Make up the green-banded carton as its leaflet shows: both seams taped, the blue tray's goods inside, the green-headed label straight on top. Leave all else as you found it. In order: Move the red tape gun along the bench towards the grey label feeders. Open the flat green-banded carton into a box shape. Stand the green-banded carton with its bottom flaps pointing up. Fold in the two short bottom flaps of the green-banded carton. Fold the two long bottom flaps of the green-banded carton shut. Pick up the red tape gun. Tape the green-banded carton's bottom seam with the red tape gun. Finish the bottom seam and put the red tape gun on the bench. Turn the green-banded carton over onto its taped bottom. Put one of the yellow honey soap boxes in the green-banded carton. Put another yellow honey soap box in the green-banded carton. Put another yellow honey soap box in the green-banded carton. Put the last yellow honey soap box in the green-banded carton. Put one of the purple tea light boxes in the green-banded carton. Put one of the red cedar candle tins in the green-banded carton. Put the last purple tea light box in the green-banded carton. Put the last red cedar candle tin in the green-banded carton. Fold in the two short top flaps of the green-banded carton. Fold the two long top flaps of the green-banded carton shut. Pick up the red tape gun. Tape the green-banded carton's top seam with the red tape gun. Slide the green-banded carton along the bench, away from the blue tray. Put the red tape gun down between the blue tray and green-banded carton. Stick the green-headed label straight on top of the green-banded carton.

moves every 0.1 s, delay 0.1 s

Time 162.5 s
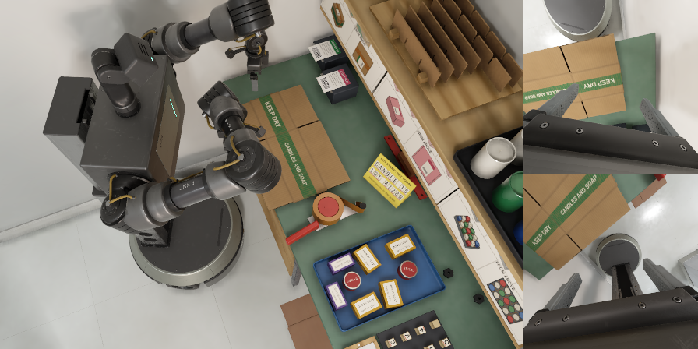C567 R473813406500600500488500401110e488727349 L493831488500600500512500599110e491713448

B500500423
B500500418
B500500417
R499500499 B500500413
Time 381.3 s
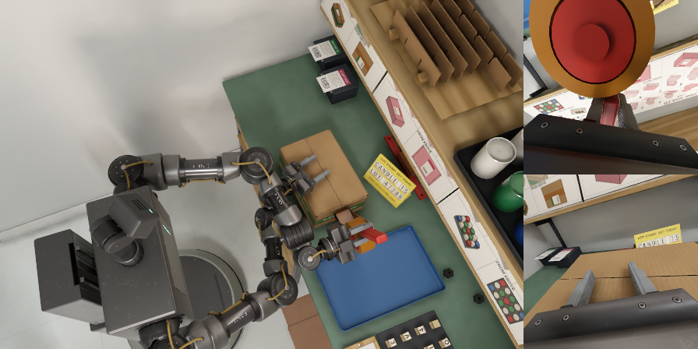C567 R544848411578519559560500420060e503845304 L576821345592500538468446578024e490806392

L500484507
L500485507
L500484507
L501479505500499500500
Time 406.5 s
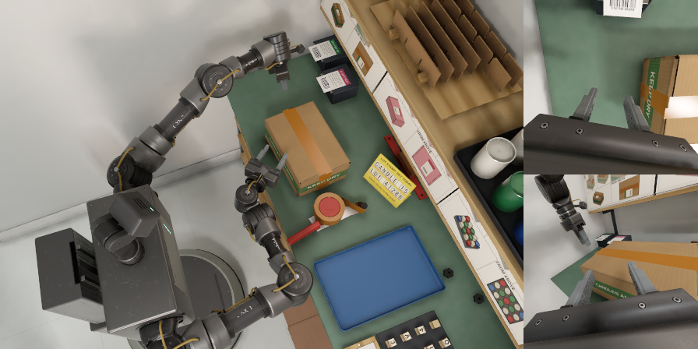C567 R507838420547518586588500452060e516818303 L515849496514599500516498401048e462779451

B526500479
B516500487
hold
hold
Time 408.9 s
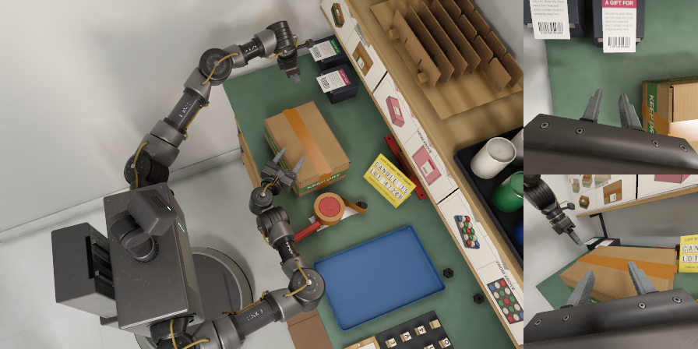C567 R520839417551519584585500448060e523818300 L527849503527596504511501401030e458778462

hold
L499500500
hold
hold
hold
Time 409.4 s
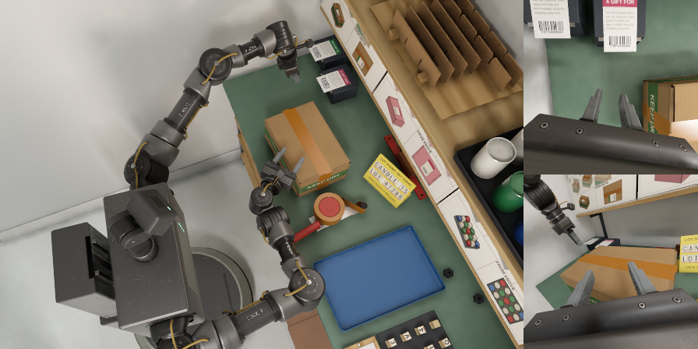C567 R520839417551519584585500448060e522818300 L526849503527596504511501401030e458778462

hold
R501504501 L504502507500485495504
R502509503500499500500 L508505515500470489500
R502513505 L511508521499459484500
R502513505 L511507522498458482500
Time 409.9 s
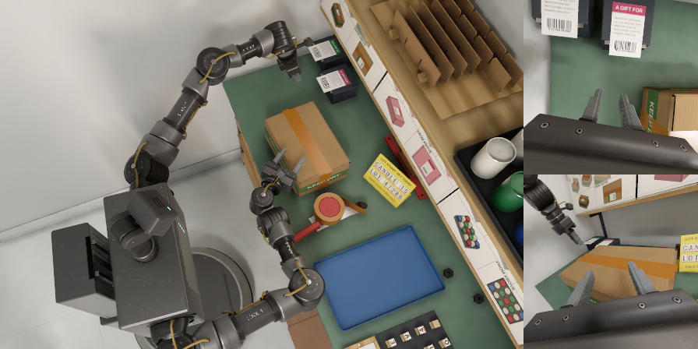C567 R520841418551519584586500449060e522819301 L529851507534593513541497409034e452782467

R503513504500499500500 L512506520497459481500
R503513503 L511505520496460479500
R502512502 L511505520495462478500
R501511501e498502503 L510506521494463476500
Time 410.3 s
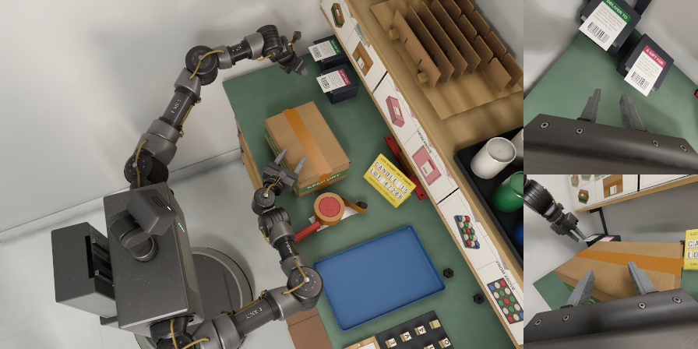C567 R522846419550519585586500449060e521821302 L533853514545585527575480437034e445789472

R501511501e498502502 L511506520493465474500
R501510500e499500500 L511506519492466472500
R500509500 L510506520491467471500
L511507520489468470500
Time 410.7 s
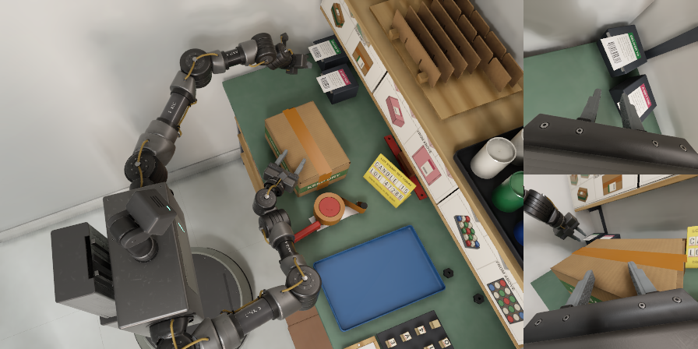C567 R522848420550517585586500449060e521821303 L537855521556572542583449478034e440797474

L511508521489470468500
R501509500 L511507519489474469500
L507505513493483479500
L503502506497492490500
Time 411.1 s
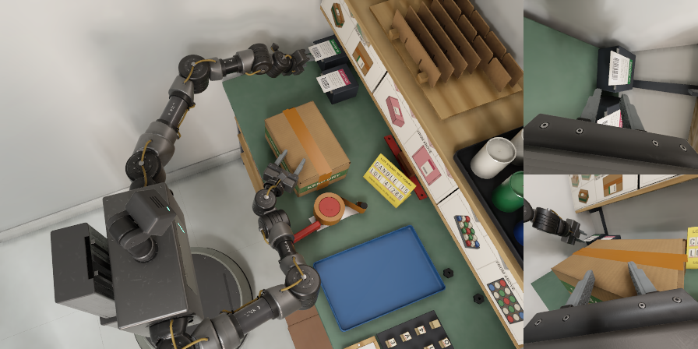C567 R521848420550516585586500449060e521821303 L541857529563555555556419518034e438806475

hold
L501501501500500500500
hold
hold
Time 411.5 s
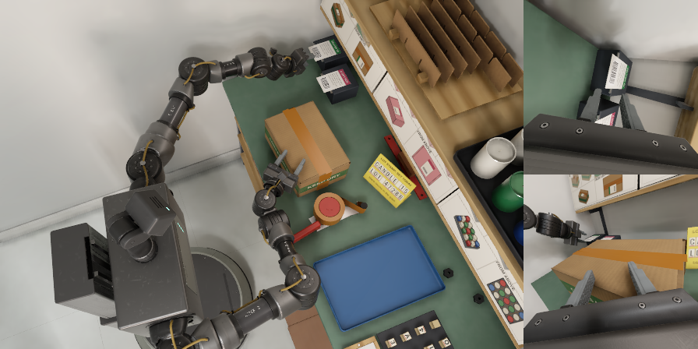C567 R521848420550516585586500449060e521821303 L541857529563554556553418519034e438806475

hold
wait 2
L502503501
hold
L502503501
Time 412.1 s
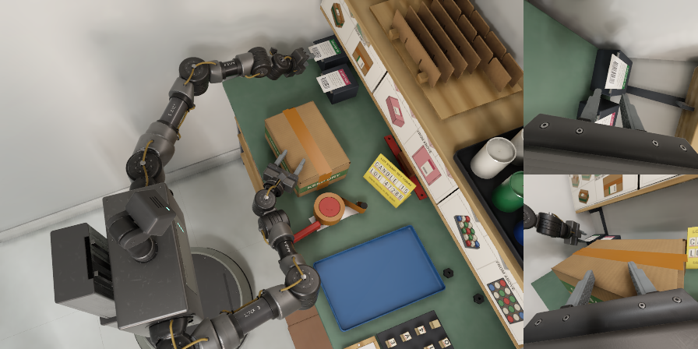C567 R521848420550516585586500449060e521821303 L542857529563554555554418519034e438806475

hold
hold
L495503512e502497500
L491505522500499501500
L494508525
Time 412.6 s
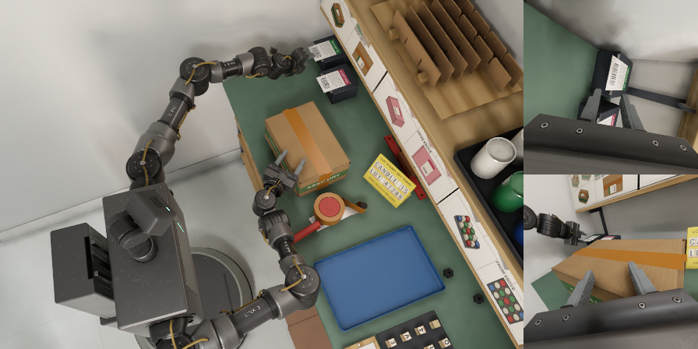C567 R522848420550516585586500449060e520820303 L540858533563554556554418519034e438806474

L502511518
L511513512
L516514509500499500500
L519515508
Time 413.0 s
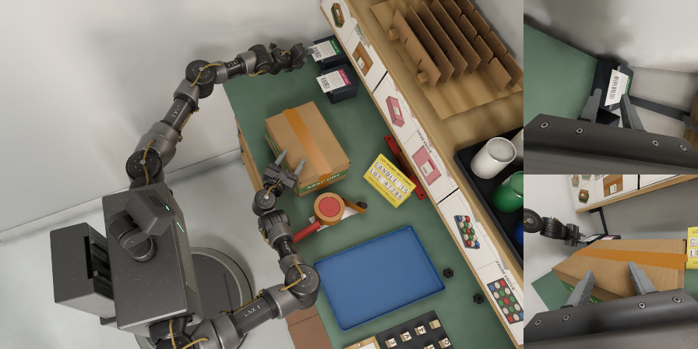C567 R521848420550516585586500449060e520820303 L544863539562555556554418520034e445809472

L519515508
L515512507
L511509505500500500466
L506503503
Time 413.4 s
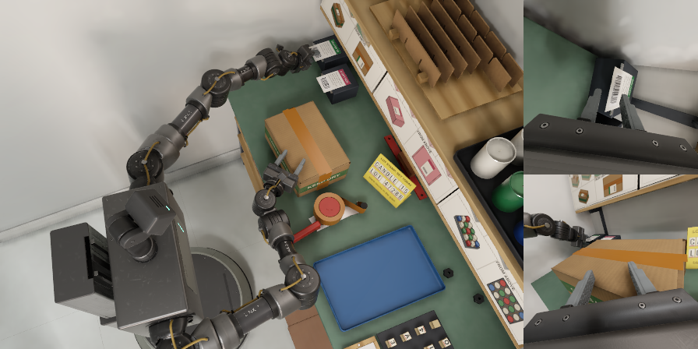C567 R522848420550516585586500449060e520820303 L548866540562555556554418520034e456813465

L503500501
L501498501
hold
hold
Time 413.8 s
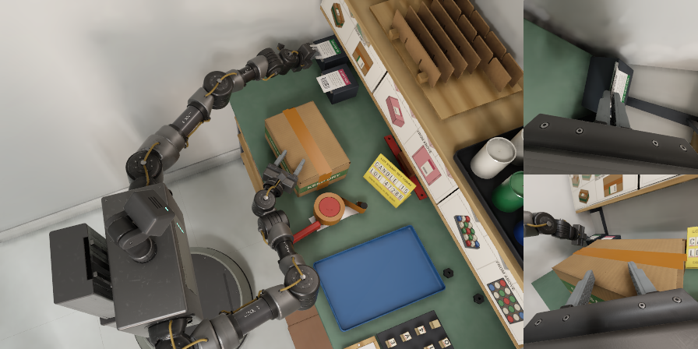C567 R521848419550516585586500449060e520820303 L549863541563553557552417519003e457812465

hold
hold
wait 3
L500510500
L498507500
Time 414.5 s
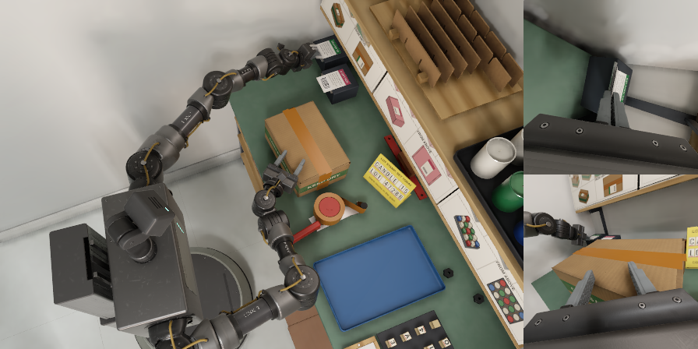C567 R521848419550516585586500449060e520820303 L549863541564552557551416519003e456812465

L496503499
L492498497499500501500
L487492495501500498500
L479485491502500494500
